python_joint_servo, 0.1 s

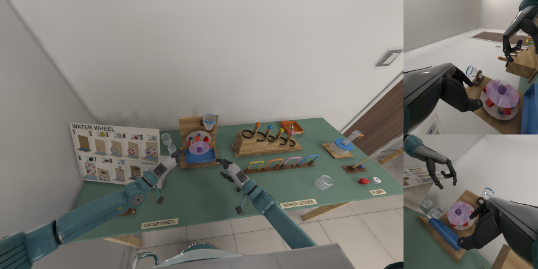R joints -8 21 -19 95 -24 18 41, 441 -129 882, 68 43 -59, 52 28 81, 37, tips 15 11 124, 15 82 126, 7 44 75. L joints 30 39 -69 96 -120 -29 134, 479 50 959, 80 -44 -40, -8 59 -81, 24, tips 16 -19 125, 15 -74 125, 6 -44 74. Torso joints 388. Base. Head -6 46. Camera 123 -8 1446, 69 -7 -72, -10 -99 0
right.servo_j([-0.146, 0.361, -0.323, 1.663, -0.426, 0.313, 0.709])
right.gripper.move(0.037)
right.move_thumb(0.015, 0.011, 0.124)
right.move_index(0.015, 0.082, 0.126)
right.move_middle(0.007, 0.044, 0.075)
left.servo_j([0.516, 0.686, -1.208, 1.675, -2.099, -0.506, 2.342])
left.gripper.move(0.024)
left.move_thumb(0.016, -0.019, 0.125)
left.move_index(0.015, -0.074, 0.125)
left.move_middle(0.006, -0.044, 0.074)
torso.move(0.388)
base.move(0.000, 0.000, 0.000)
head.move(-0.104, 0.803)

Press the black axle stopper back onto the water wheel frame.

right.servo_j([-0.226, 0.328, -0.277, 1.720, -0.379, 0.231, 0.740])
right.move_thumb(0.015, 0.012, 0.124)
right.move_index(0.015, 0.083, 0.125)
right.move_middle(0.007, 0.044, 0.074)
left.servo_j([0.516, 0.685, -1.208, 1.676, -2.099, -0.506, 2.340])
left.move_thumb(0.015, -0.019, 0.125)
left.move_index(0.016, -0.074, 0.125)
